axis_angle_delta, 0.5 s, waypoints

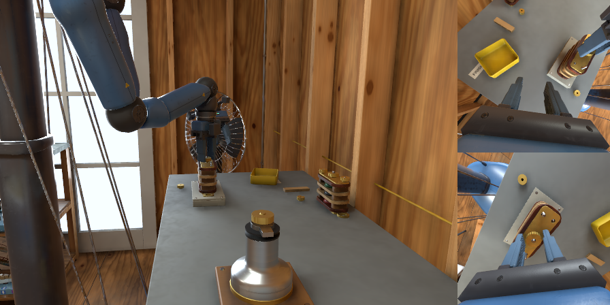R 387 119 991, 0 0 -100, 72 69 0, 38. L 462 290 1014, 23 -52 -82, -91 -41 0, 45. Base. Camera 312 -972 1227, 13 97 -20, 99 -14 0

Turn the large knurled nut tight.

right position: 0.0 0.0 -0.1; rotation: 0.00 0.00 1.00 63.0
left position: 0.0 0.0 0.0
base: 0.0 0.0 0.0
